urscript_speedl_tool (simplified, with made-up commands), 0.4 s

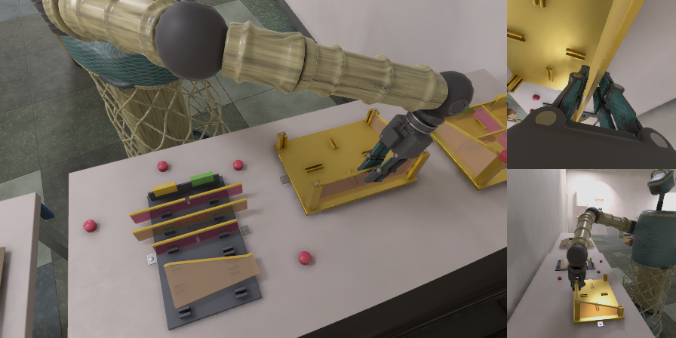R 278 637 443, -37 92 -14, 32 -1 -95, 19. Base. Camera 736, -1 82 58, 100 1 0

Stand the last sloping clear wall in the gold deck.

speedl(in_tool([-0.013, 0.001, -0.030, 0.00, 0.00, 0.00]), a=5)
rq_move(212)
set_base([0.000, 0.000, 0.000])
